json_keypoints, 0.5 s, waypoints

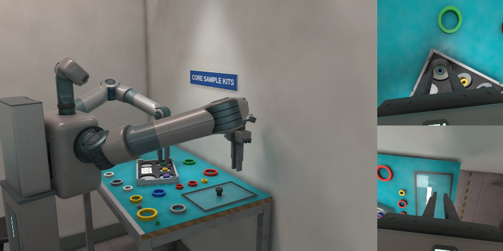R 601 -389 128, 0 0 -100, -26 -96 0, 22. L 588 100 33, 1 0 -100, 3 -100 0, 44. Camera -435 -1243 612, 65 73 -22, 74 -67 -1
{"right": {"points": [600.1, -388.7, 248.4, 606.1, -368.5, 128.5, 595.0, -409.0, 128.4]}, "left": {"points": [587.5, 100.0, 153.4, 589.2, 68.3, 33.4, 587.1, 132.3, 33.5]}}

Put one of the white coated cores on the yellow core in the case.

{"right": {"points": [600.0, -388.7, 248.6, 606.0, -368.5, 128.6, 594.8, -409.0, 128.5]}, "left": {"points": [505.6, 65.2, 183.0, 507.6, 25.1, 62.9, 504.9, 106.1, 63.2]}}
